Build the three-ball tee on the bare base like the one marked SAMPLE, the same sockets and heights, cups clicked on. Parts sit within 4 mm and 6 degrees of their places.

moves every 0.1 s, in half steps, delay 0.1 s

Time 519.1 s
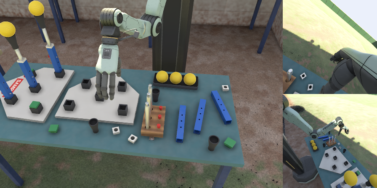C545 R464666428500600500481500402115t519487648i527625649m505626650r484626645e502653523

hold
R518508499501494501500t500503501i500496501m500496500r500496500
R544522496503484500500t500507501i500493501m500493500r500493500
R571538495506474500500t500510501i500491500m500490500r500490500
R592546494506468500500t500511500i500490500m500489500r500490500
R603550497504464501500t500510500i500490500m500489500r500489500
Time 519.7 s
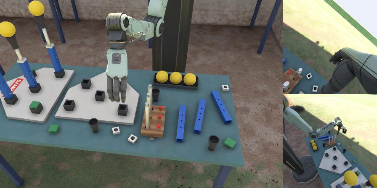C545 R475672428499600503496503400101t520496649i527616650m505617650r484617645e505654524

R607554501504462501500t500510500i500490500m500489500r500489500
R609552506506460500500t500511500i500490500m500489500r500489500
R609552511506460500500t500511500i500490500m500489500r500490500
R609552517504462499500t500511500i500489500m500489500r500490500
R609550520504462499500t500504500i500497500m500498500r500495500
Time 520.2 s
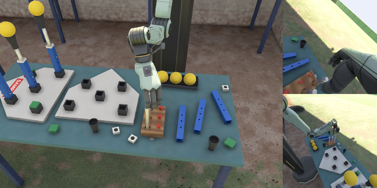C545 R505687429496600507532508406067t520512649i527599650m505599650r484600645e516659527

R607548524504460499500t501521498i500488499m500494499r500496500
R606548528501460499500t500499500i500498500m500498500
R604548535501460499500t500499500
R603546539503460497500
R603544545501460496500
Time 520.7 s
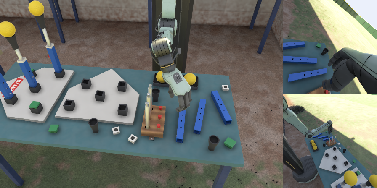C545 R534701437493599508565511425055t520519649i527593650m505594650r484595645e525663534

R601544549501460496500
R598542555501460496500
R597540559500460494500
R593540563499460496500
R590538569500458494500
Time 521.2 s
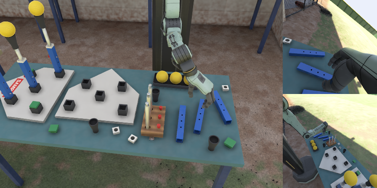C545 R562712452493600505589509456056t520519649i527593650m505594650r484595645e532666541

R588534573500458494500
R585534576499458493500
R580532579497458491500
R575530583499458493500
R563532576499464493500
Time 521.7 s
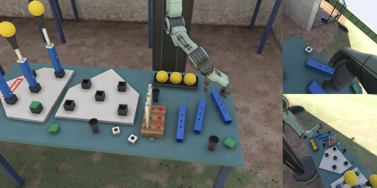C545 R586722472496600501600504495056t520519649i527593650m505594650r484595645e536668551

R547536560499472493500
R528538537500482494500
R511538514
R501528501
hold
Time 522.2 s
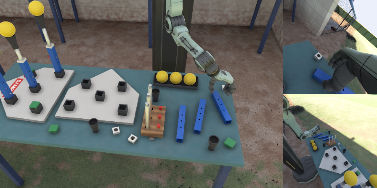C545 R595732484499600500599501513056t520519649i527594650m505594650r484595645e537669555

hold
hold
R500502500
R500518494
R499534490
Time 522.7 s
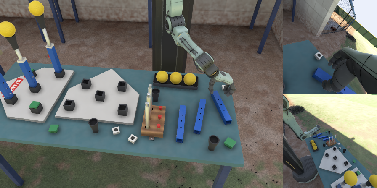C545 R595733483500600500599500513056t520519649i527594650m505594650r484595645e537669555

R497542491
R497542494
R499532496
R499522499
R500512500
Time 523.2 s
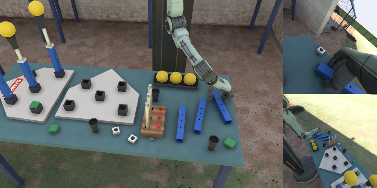C545 R595743482500600500599500513056t520519649i527594650m505594650r484595645e538668552

R500504500
hold
R499500501
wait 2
Rt500503500i500496500m500496500r500496500
Rt500505500i500495500m500495500r500495500
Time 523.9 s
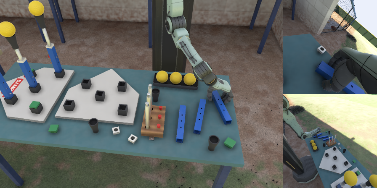C545 R595744482500600500599500513056t520519649i527593650m505594650r484595645e538668552

Ri500495500m500495500r500495500
Rt500504500i500495500m500495500r500495500
Rt500504500i500495500m500495500r500495500
Rt500504500i500494500m500495500r500495500
Rt500504500i500494500m500495500r500495500
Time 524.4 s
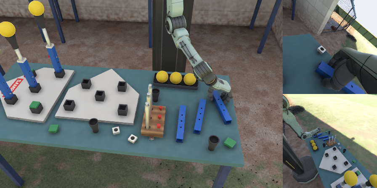C545 R595744482500600500599500513041t520525649i527585650m505585650r484586645e538668552

Rt500504500i500494500m500495500r500495500
Rt500504500i500494500m500495500r500495500
Rt500505500i500494500m500495500r500495500
Rt500505500i500500499m500495500r500495500
Rt500501500i500498500m500499500r500495500
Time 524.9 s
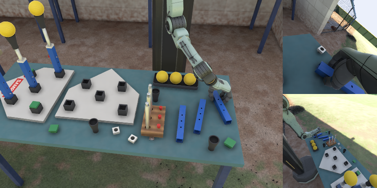C545 R595744482500600500599500513029t520529649i527577651m505578650r484579646e538668552

Rt501515496i500491497m500497498r500498499
Rt502529491i500482495m500493497r500496499
Rt504539486i499478492m500490496r500494498
Rt503537486r500495498
Rt503538486i499477492m501489496r501495498
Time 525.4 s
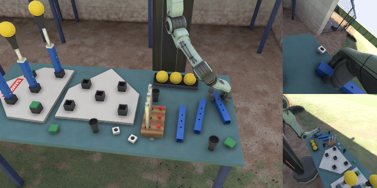C545 R595744482500600500599500513025t520532649i527577650m505577649r483576645e538668552

hold
hold
hold
R500474500
R496448496499502499500
R478432477500514494500
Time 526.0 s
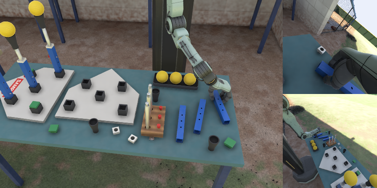C545 R595742482500600500599500513025t521532649i527577650m506577650r484576645e538668552

R457426458500528489500
R440422444502538484500
R430422440500542483500
R429420438500542483500
R427420440499542482500
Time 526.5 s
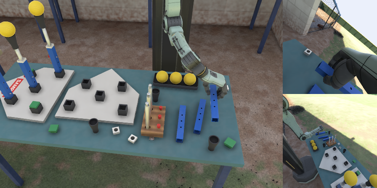C545 R582722470511599499598489486025t521532649i527577650m506577650r484576645e534669555

R426422441499542482500
R423424444499542482500
R421422445497544483500
R421420451496544482500t501537486r500497499
R420420458496542482500
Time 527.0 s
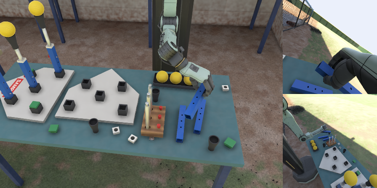C545 R562700454528596491581472448025t521532649i527577650m506576650r484576645e529669555

R416422462496542482500
R413422471495544480500
R407426479493546479500
R401438493496548476500
R397450509496550473500
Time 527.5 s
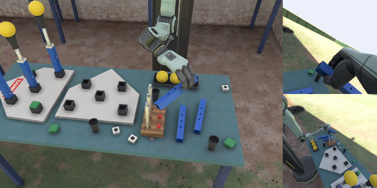C545 R538679444539588473546456423025t521532649i527577650m506576650r484576645e526669557

R394466523496550470500
R389482533498548469500
R388492540498546469500
R386498544498544469500
R388502548495544469500
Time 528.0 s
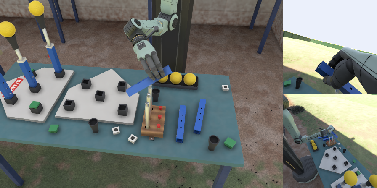C545 R509669450546574451493448415025t521532649i527577650m506576650r484576645e529671569

R389504552495542469500
R390508554493540470500
R392510555492538469500t500537486
R393512557490538470500
R393514560489536472500
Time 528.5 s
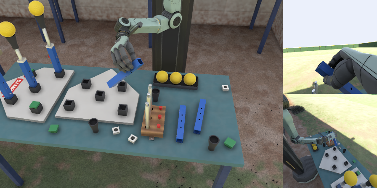C545 R478669464543556429446453430025t521532649i527577650m506576650r484576645e534671575

R396516562486536472500
R399518565486536472500
R403520567488534473500
R403522567485534473500
R403524570483534474500
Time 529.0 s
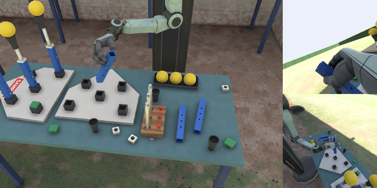C545 R449672481529535411416465459025t520532649i527577650m506577650r484576645e536671574

R407526571482534476500
R409528572480534477500
R411530572480532477500
R414532573482532479500
R420536570480530480500
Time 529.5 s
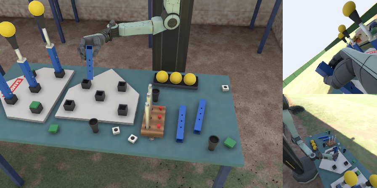C545 R422677500505512401402482492025t520532649i527577650m506577650r484576645e532671573

R436540557485524484500
R453544540489518489500
R476544518494510494500
R494540503
R501524499501502499500
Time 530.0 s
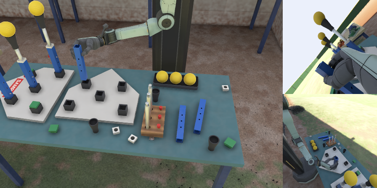C545 R405687514487499401401495513025t520532649i527576650m506577650r484576645e525670572

hold
hold
R501500499
hold
hold
R500498497
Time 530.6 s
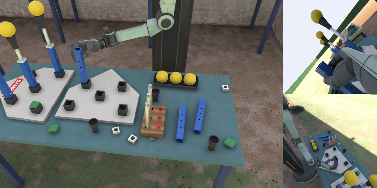C545 R405690514486500401401496514025t520532649i527576650m506577650r484576645e525670572

R500496494
R500496492501500499500
R499502493
R500506497
R500506500
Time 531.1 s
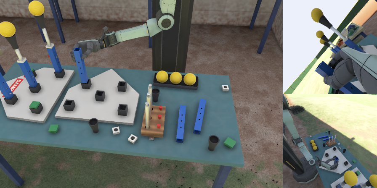C545 R405690512486501401401496514025t520532649i527576650m506577650r484576645e525670572

R500506500
R500508500
R500512500
R500514500
R501518499
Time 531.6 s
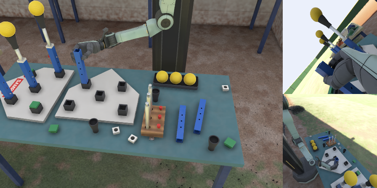C545 R405692512486500401401496514025t521532649i527577650m506577650r484576645e524670572

R501500499
hold
hold
hold
hold
